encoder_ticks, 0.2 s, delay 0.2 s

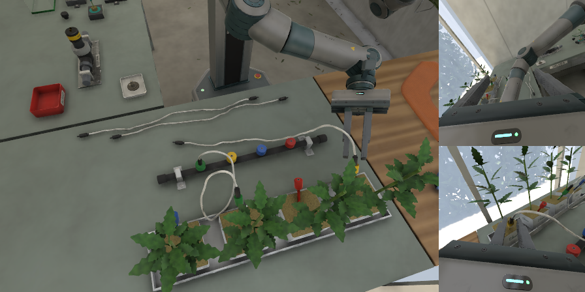R joints 76 1 -97 60 6 -90 -54, 887 -75 137, 82 -51 -26, -57 -73 -36, 27. L joints 45 26 -16 115 -80 74 -43, 563 42 356, 6 -98 -19, -95 0 -31, 128. Torso joints 733. Camera 1051 -488 676, -47 17 -87, 33 94 1
2913,2060,942,2735,2122,1028,1431,27,2563,2346,1869,3353,1143,2892,1558,128,733

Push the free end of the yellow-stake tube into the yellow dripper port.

2932,2184,937,2998,2091,1018,1444,27,2563,2345,1868,3352,1143,2892,1557,128,733
